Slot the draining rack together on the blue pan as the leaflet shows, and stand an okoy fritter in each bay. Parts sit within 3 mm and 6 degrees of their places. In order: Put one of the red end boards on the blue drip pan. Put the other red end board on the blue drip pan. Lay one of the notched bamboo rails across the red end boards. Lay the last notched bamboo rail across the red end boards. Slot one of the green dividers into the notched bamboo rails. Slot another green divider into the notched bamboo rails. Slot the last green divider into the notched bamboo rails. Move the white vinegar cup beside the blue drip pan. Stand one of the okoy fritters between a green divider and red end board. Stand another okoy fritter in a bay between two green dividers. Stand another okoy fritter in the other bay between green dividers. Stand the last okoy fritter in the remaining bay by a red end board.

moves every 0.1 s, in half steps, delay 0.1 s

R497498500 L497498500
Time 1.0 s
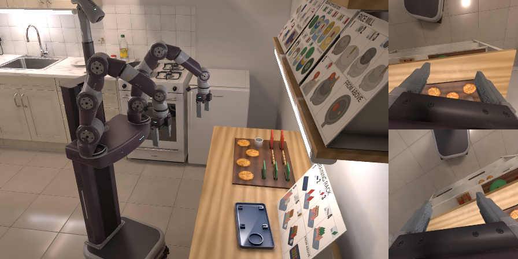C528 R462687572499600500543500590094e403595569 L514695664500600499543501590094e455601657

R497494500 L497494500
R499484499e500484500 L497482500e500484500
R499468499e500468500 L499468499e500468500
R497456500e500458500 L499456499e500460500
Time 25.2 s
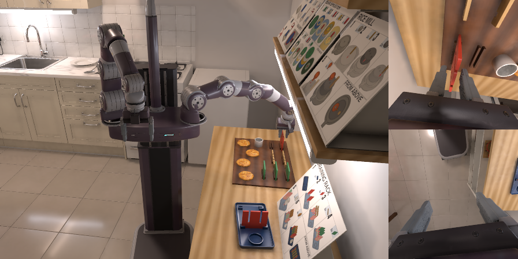C528 R446658523500600501600500504094e415567574 L632732663505594533401500514029e573643623

L497498500500500500470
hold
hold
hold
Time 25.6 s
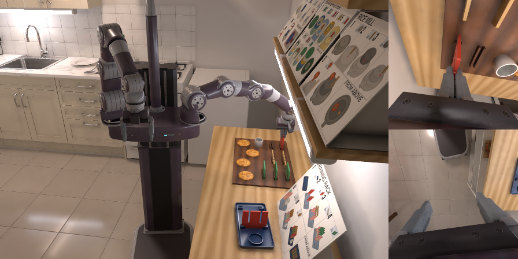C528 R446658523500600501600500504094e415567574 L632732663505594533401500514005e573643623

L499496499
L499488499
L499478499
L499462499
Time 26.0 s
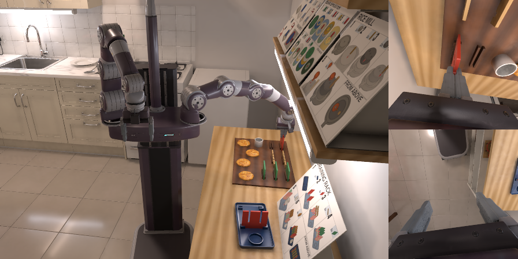C528 R446658523500600501600500504094e415567574 L632732663505594533401500514005e573642623

L496450496
L484444485500506500500
L472446472500510500500
L456450454500516500500
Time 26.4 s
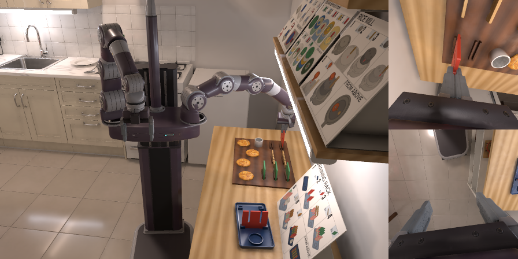C528 R446658523499600501600500504094e415567574 L631722662506594533401501516004e571632622

L439454439500522503500
L431456427500524503500
Re500500500 L430458426497526503500e458412465
L430460426497526503500
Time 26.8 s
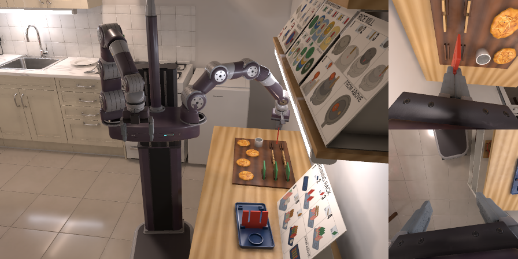C528 R446658523499600501600501504094e415567574 L620712650512594533405501531004e563611616

L430460428500526503500
L430460426500526503500
L432464424500526503500
L436472420499526501500
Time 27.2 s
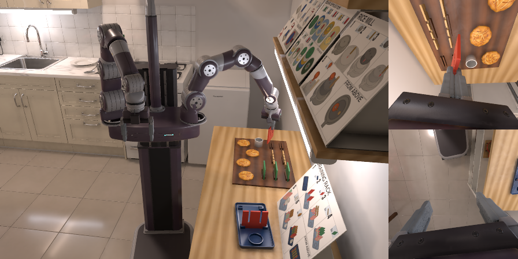C528 R446658523499600501600501504094e415567574 L605703634518594530413501550004e551595607

L441480413499528501500
L447488408500530503500
L451496404498530504500
L453498403497530503500
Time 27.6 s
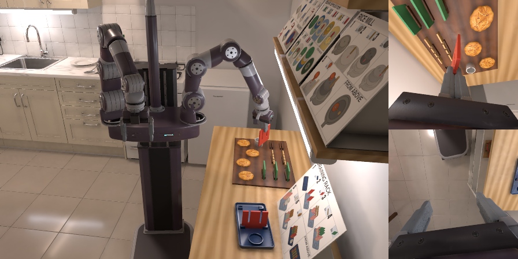C528 R446658523499600501600501504094e415567574 L594698618523594526424501565004e538587598

L451498401499530501500
Re499500501 L450498403499530501500e468486464
L450498403497530500500e478484466
L455504403497530500500e486492464
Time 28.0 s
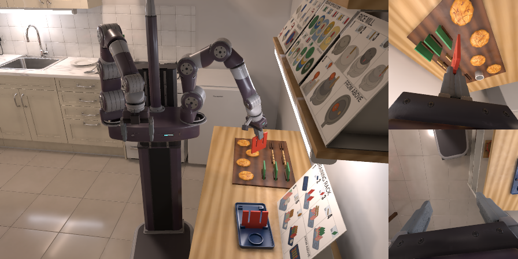C528 R446658523499600501600501504094e415567574 L583697597528594521440500580004e528584590

L461514403499530501500e492502461
L468528402499528501500e502516455
Re500504500 L477538403499528501500e505530452
L481544404499526501500
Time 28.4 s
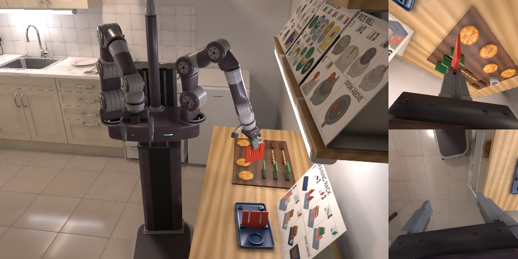C528 R446658523500600501600500504094e415567574 L573700573532594514461500592004e526584581

L482548403497526500500
L482550403497526500500
L482548406497526500500
L482548406499526501500
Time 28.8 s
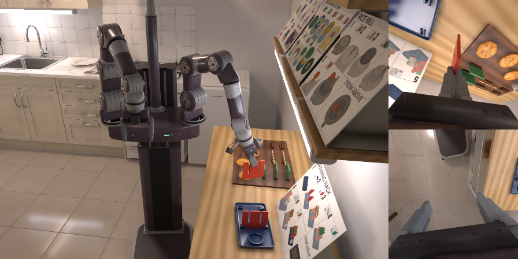C528 R446658523500600501600500504094e415567574 L569711552534594508480499598004e527594569

L484548404499526501500
L485548414497524500500
L486544431497520500500
L489534458497512500500
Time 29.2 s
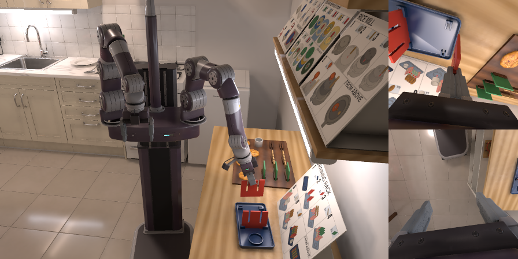C528 R446658523500600501600500504094e415567574 L566722533534594502498499600004e527605557

L495522480497506500500
L497510494
hold
hold
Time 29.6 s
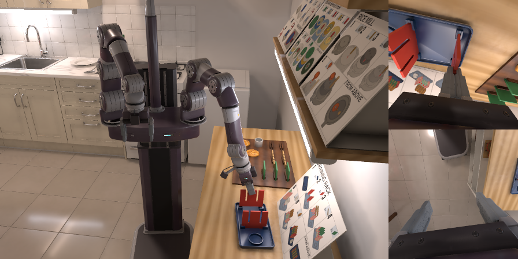C528 R446658523500600501600500504094e415567575 L564728526534594499504500600004e528611553

hold
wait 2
L498496504
L497496506
hold
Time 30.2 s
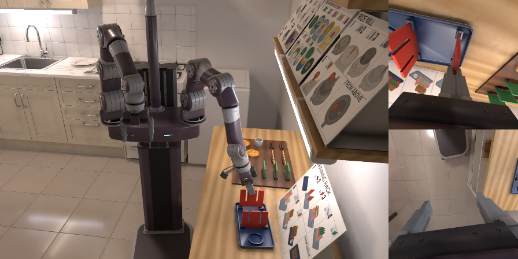C528 R446658523500600501600500504094e415567574 L564728527534594499504500600004e527611553

hold
hold
L500500503
L501504501
L500506500499500501500
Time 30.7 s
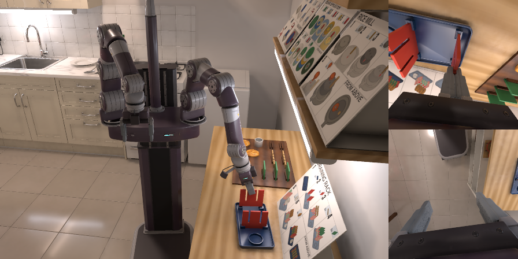C528 R446658523500600501600500504094e415567574 L564728527534594499504500600004e527611553

L499506501
L497508503
L497508503
L499508501
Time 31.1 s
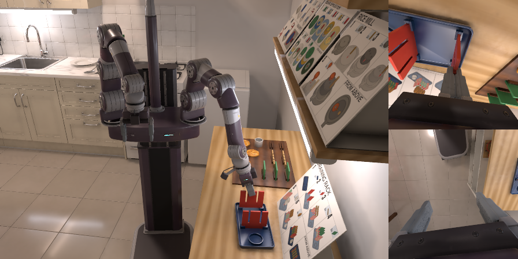C528 R446658523500600501600500504094e415567574 L564730527533594498504500600004e528612553

L499508501
L499508501
L499506501
L499504501
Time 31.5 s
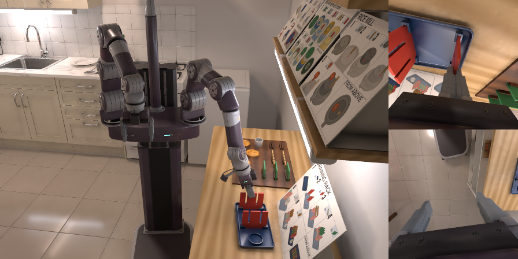C528 R446658523500600501600500504094e415567574 L564733527533594498504500600004e528615553

hold
L499498501
hold
hold
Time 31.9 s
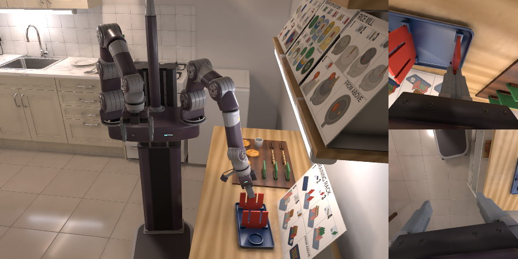C528 R446658523500600501600500504094e415567574 L564733527533594498504501600004e528615553

hold
hold
hold
L499498501500500500511
hold
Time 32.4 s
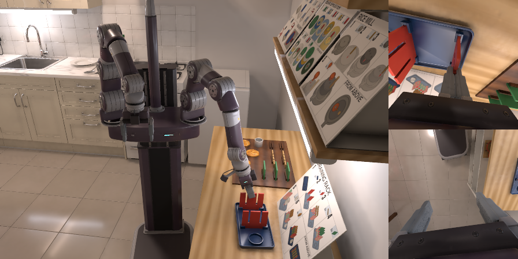C528 R446658523500600501600500504094e415567574 L564733527533594498504500600004e528615553

hold
hold
L497494503
L497486503
L497474503
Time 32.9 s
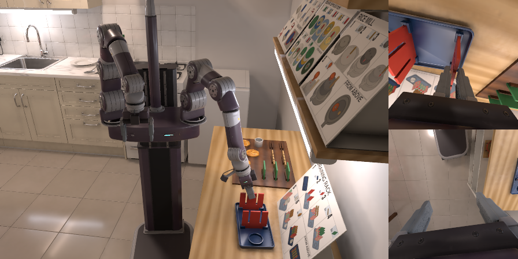C528 R446658523500600501600500504094e415567574 L564732527533594498504500600015e528615553

L500456503
L501448507501498499514
L506454522501492499500
L516466539501484499500
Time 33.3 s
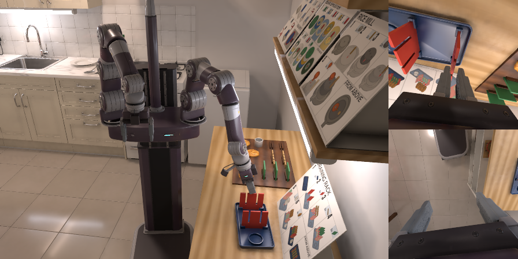C528 R446658523500600501600500504094e415567574 L565724527534594498503500600027e527607554

L527484559503474497500
L532498574506468497500
L534504580506466497500
L534508582506464497500
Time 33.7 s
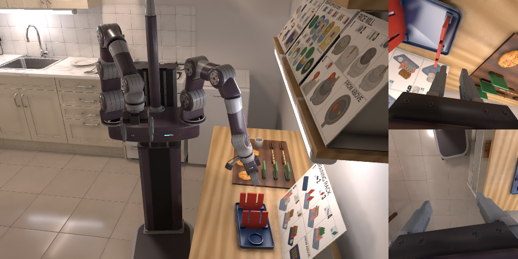C528 R446658523500600501600500504094e415567574 L569720537534594505489499599029e530604560

L534508582504464499500
L531508582504464502500
L531508582504464502500
L533508584503466503500
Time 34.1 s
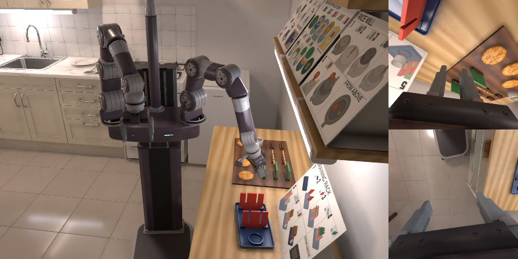C528 R446658523500600501600500504094e415567574 L578722556531593518460496591029e536606565

Re500500500 L531506582503466506500e550504528
L533506581501464507500e551506532
Re501500501 L533508581500464506500e550508538
L530508581497466506500
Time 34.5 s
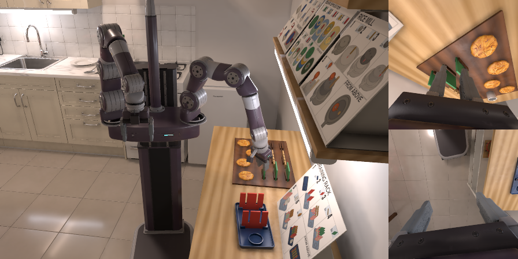C528 R446658523500600501600500504094e415567574 L586725574520594526437492578029e547607572

L531508579494466505500
L531508579493466507500
L531508579490466507500
L533508578488468505500
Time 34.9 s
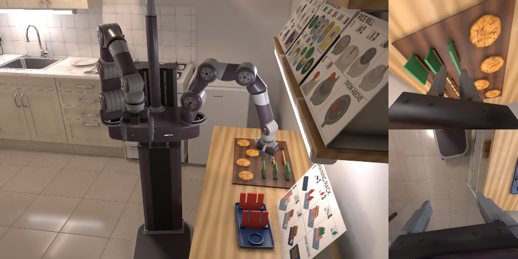C528 R446658523500600501600500504094e415567574 L594727591508596525420491559029e557609583

L534510577487468504500
L533516575486468502500
L534524574483470499500
L536530573482472498500
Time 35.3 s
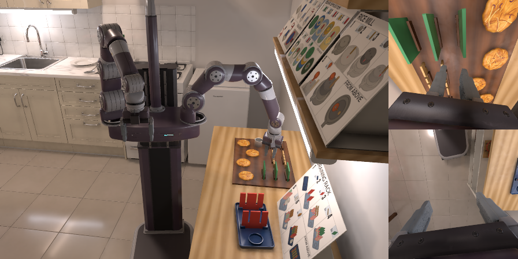C528 R446658523500600501600500504094e415567574 L602730608499599516408493538029e565613597

L535536571483472496500
L531536561485476495500
L523526544488484495500
L513516526493490495500
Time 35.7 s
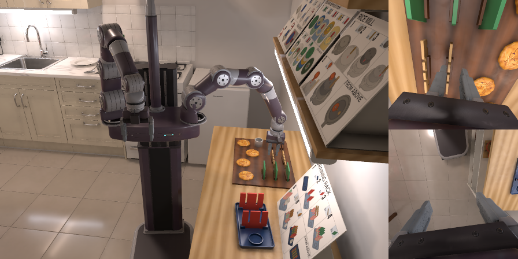C528 R446658523500600501600500504094e415567574 L610738623499600502402498519029e570624612

L505506512
hold
hold
hold
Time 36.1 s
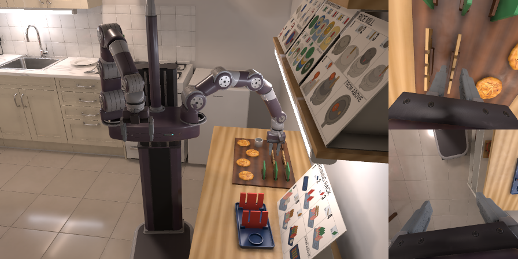C528 R446658523500600501600500504094e415567575 L612740626500600499401500515029e570627615

hold
hold
hold
L497498497
hold
